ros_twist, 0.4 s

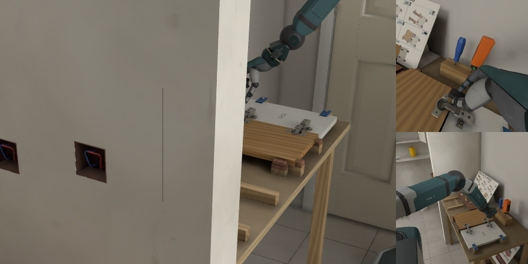R 437 -619 107, 39 1 -92, 2 -100 0, 7, tips 18 31 124, 17 62 126, 7 45 62. Base. Camera 2132 150 825, -80 -43 -41, -48 87 2

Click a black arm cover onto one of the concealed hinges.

twist: {linear: {x: -0.086, y: 0.029, z: -0.047}, angular: {x: 0.00, y: -0.02, z: -0.12}}
gripper: {position: 0.000}
thumb: {thumb_x: -0.004, thumb_y: -0.002, thumb_z: 0.002}
index: {index_x: 0.000, index_y: 0.000, index_z: 0.000}
middle: {middle_x: 0.000, middle_y: 0.000, middle_z: 0.000}
cmd_vel: {linear: {x: 0.000, y: 0.000}, angular: {z: 0.000}}
